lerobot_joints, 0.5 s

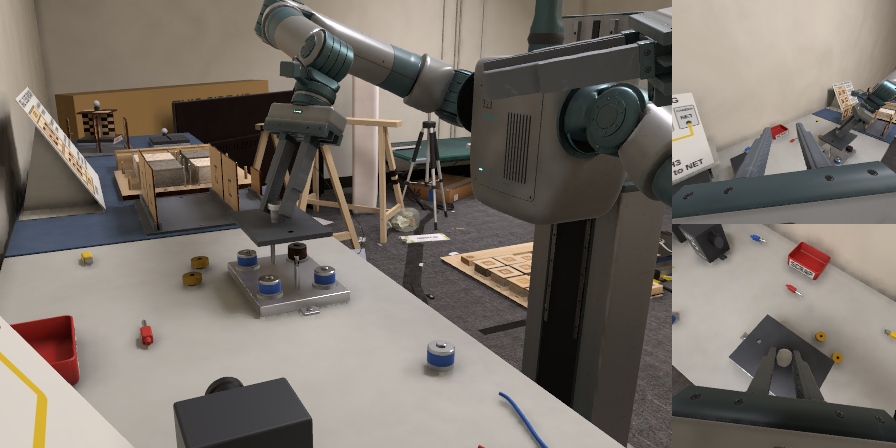R joints 114 18 -103 113 -99 64 70, 596 60 126, 43 26 -87, 51 -86 0, 29. L joints 15 64 43 115 -73 75 -4, 507 480 341, 79 -59 -19, -57 -81 13, 45. Torso joints 555. Base. Camera 842 933 371, -35 -89 -29, -93 37 -1
{"right_j1.pos": 114.4, "right_j2.pos": 17.8, "right_j3.pos": -102.6, "right_j4.pos": 113.0, "right_j5.pos": -99.0, "right_j6.pos": 63.7, "right_j7.pos": 69.6, "right_grip.pos": 23, "left_j1.pos": 15.0, "left_j2.pos": 64.3, "left_j3.pos": 42.7, "left_j4.pos": 114.8, "left_j5.pos": -73.0, "left_j6.pos": 75.0, "left_j7.pos": -3.6, "left_grip.pos": 36, "t1.pos": 555.3, "forward.pos": 0.0, "left.pos": 0.0, "turn_left.pos": 0.0}

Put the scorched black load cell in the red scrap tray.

{"right_j1.pos": 116.0, "right_j2.pos": 31.7, "right_j3.pos": -103.7, "right_j4.pos": 115.2, "right_j5.pos": -94.9, "right_j6.pos": 62.6, "right_j7.pos": 56.6, "right_grip.pos": 0, "left_j1.pos": 26.9, "left_j2.pos": 76.2, "left_j3.pos": 13.5, "left_j4.pos": 120.2, "left_j5.pos": -67.9, "left_j6.pos": 62.7, "left_j7.pos": -3.0, "left_grip.pos": 36, "t1.pos": 555.2, "forward.pos": 0.0, "left.pos": 0.0, "turn_left.pos": 0.0}
